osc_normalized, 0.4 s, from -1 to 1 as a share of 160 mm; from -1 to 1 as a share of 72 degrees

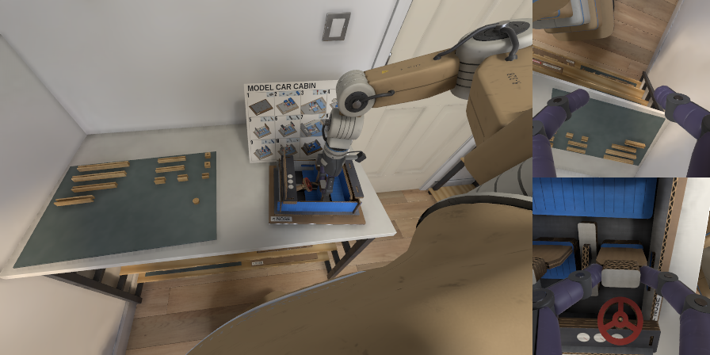R 321 -399 118, 0 -1 -100, -84 54 -1, 29, tips 0 -23 146, 0 22 146. L 179 297 503, 0 1 -100, 4 100 1, 60, tips 0 39 146, 0 -38 146. Base. Head -31 52. Camera 79 -40 652, 53 -32 -78, -52 -85 0

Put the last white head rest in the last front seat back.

[0.000, 0.000, 0.000, 0.000, 0.000, 0.000, 0.30, 0.000, -0.110, 0.015, 0.000, 0.133, 0.019, 0.000, 0.000, 0.000, 0.000, 0.000, 0.000, 0.04, 0.000, 0.000, 0.000, 0.000, 0.000, 0.000, 0.000, 0.000, 0.000, 0.000, 0.000]
